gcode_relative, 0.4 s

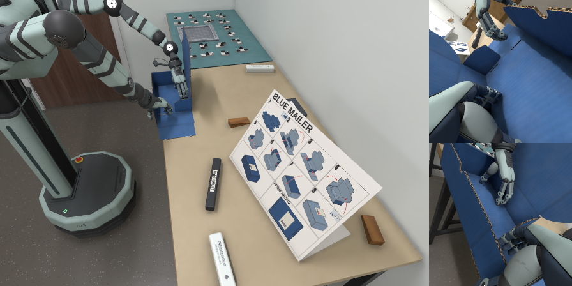R 508 -144 816, -10 14 -99, 85 52 -1, 60, tips 13 3 104, 18 76 105, 3 76 105, -10 76 102. L 605 43 793, 2 -2 -100, -26 96 -2, 81, tips 13 9 104, 18 -86 105, 4 -85 104, -10 -87 102. Base. Camera 598 -1027 1511, 12 69 -71, 99 -16 1

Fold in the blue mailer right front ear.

T1 G91 G1 X2.5 Y-1.1 Z-1.1 A0.0 B0.0 C0.0 S60.0
T2 M100 (thumb) -0.5 -1.2 0.6
T2 M100 (middle) -1.2 -1.1 1.2
